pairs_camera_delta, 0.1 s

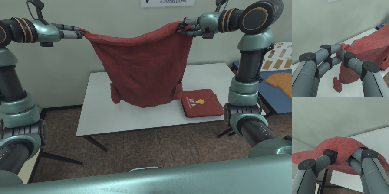R 151 -279 466, -59 -32 75, 76 10 64, 0, tips 0 -7 146, 12 2 147, -12 4 147. L -257 -245 443, 45 -40 80, 87 40 -29, 0, tips 0 3 146, 12 -7 147, -12 -4 146. Base. Head -6 54. Camera 929, 0 -58 -82

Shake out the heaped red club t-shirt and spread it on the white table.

R: position x=+2 y=-7 z=-6 thumb thumb_x=+0 thumb_y=+31 thumb_z=-21 index index_x=+0 index_y=-26 index_z=-15 middle middle_x=+0 middle_y=-26 middle_z=-15 | L: position x=-3 y=-6 z=-7 thumb thumb_x=+0 thumb_y=-31 thumb_z=-22 index index_x=+0 index_y=+26 index_z=-15 middle middle_x=+0 middle_y=+23 middle_z=-13 | base forward=+0 left=+0 turn_left=+0.0
